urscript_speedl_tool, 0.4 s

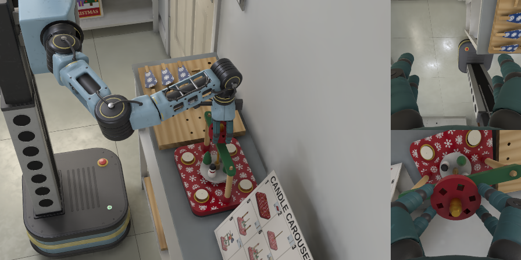R 120 1237 1063, 1 100 1, -4 0 100, 56, tips 19 -36 131, 19 36 131, -19 37 131, -19 -37 131. L -112 1155 1722, 0 100 0, 23 0 -97, 112, tips 19 66 131, 19 -66 131, -19 -66 131, -19 66 131. Base. Camera 1475, 3 76 65, 100 -4 0

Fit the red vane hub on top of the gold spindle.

speedl(in_tool([-0.001, 0.001, 0.003, 0.00, 0.00, 0.00]), a=5) # right
rq_move(158) # right
set_thumb([0.001, -0.022, 0.003]) # right
set_index([-0.001, 0.032, 0.007]) # right
set_middle([-0.001, 0.033, 0.007]) # right
set_ring([-0.001, -0.032, 0.004]) # right
speedl(in_tool([0.000, 0.000, 0.000, 0.00, 0.00, 0.00]), a=5) # left
rq_move(0) # left
set_thumb([0.000, 0.000, 0.000]) # left
set_index([0.000, 0.000, 0.000]) # left
set_middle([0.000, 0.000, 0.000]) # left
set_ring([0.000, 0.000, 0.000]) # left
set_base([0.000, 0.000, 0.000])
